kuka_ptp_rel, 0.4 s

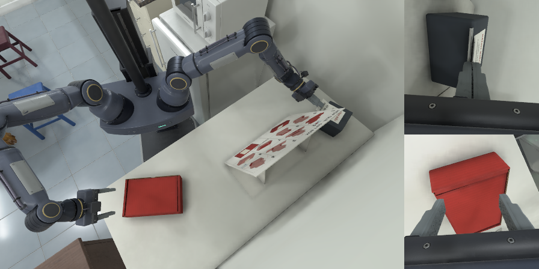R joints 23 44 35 81 -17 71 -62, 505 -155 140, -17 43 -88, -94 19 28, 75. L joints 76 42 -13 84 -59 -55 -55, 276 806 85, 75 59 -30, 24 19 95, 0. Torso joints 496. Base. Camera 670 211 920, -41 3 -91, 21 97 -6

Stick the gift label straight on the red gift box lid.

R: PTP_REL {A1 0.01, A2 0.04, A3 -0.02, A4 0.06, A5 -0.03, A6 -0.09, A7 0.00}
L: PTP_REL {A1 -0.16, A2 -8.69, A3 -0.74, A4 3.99, A5 -4.99, A6 1.48, A7 5.31}
